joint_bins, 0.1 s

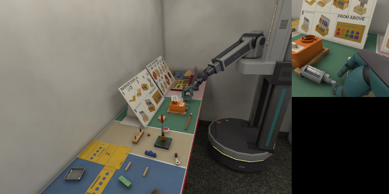R joints -39 65 32 6 -16 42, 513 432 825, -3 58 -81, 100 7 1, 3, tips 15 33 122, 16 65 122, 6 37 87, -9 32 79, -18 32 70. Torso joints 691. Base. Camera 412 1566 1413, 33 -84 -43, -94 -32 -9

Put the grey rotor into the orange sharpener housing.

127 127 130 126 129 131 9 128 128 128 128 128 128 128 128 128 128 128 128 128 128 128 128 128 128 128
